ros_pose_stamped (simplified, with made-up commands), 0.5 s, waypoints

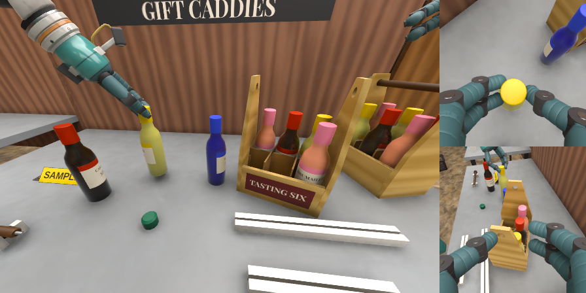R 477 -297 341, 18 84 -51, 98 -21 -1, 34, tips 0 -26 145, 12 25 146, -12 25 146. L 529 189 196, 34 -46 -82, -81 -59 0, 19, tips 0 20 145, 12 -15 146, -12 -17 146. Base. Head 2 29. Camera 200 3 284, 88 2 -48, 3 -100 0
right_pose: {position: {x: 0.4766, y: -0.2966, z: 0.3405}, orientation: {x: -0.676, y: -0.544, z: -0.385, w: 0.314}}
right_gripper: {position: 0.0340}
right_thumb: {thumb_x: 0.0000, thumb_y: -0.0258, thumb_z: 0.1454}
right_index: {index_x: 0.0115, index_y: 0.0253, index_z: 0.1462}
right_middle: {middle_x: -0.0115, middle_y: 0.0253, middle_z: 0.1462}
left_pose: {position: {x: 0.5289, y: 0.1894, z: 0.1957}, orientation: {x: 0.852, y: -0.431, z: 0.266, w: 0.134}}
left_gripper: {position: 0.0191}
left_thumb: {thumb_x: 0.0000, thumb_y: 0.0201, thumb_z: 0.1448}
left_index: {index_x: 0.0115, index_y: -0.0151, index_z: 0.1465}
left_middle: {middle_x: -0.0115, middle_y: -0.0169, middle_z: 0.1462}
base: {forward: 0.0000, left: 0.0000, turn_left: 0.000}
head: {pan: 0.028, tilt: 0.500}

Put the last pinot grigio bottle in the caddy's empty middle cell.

right_pose: {position: {x: 0.4760, y: -0.2969, z: 0.3402}, orientation: {x: -0.676, y: -0.544, z: -0.385, w: 0.314}}
right_gripper: {position: 0.0345}
right_thumb: {thumb_x: 0.0000, thumb_y: -0.0255, thumb_z: 0.1453}
right_index: {index_x: 0.0115, index_y: 0.0252, index_z: 0.1461}
right_middle: {middle_x: -0.0115, middle_y: 0.0254, middle_z: 0.1461}
left_pose: {position: {x: 0.4873, y: 0.1148, z: 0.2522}, orientation: {x: 0.911, y: -0.284, z: 0.285, w: 0.085}}
left_gripper: {position: 0.0039}
left_thumb: {thumb_x: 0.0000, thumb_y: -0.0039, thumb_z: 0.1328}
left_index: {index_x: 0.0115, index_y: 0.0049, index_z: 0.1375}
left_middle: {middle_x: -0.0115, middle_y: 0.0021, middle_z: 0.1382}
head: {pan: 0.026, tilt: 0.500}
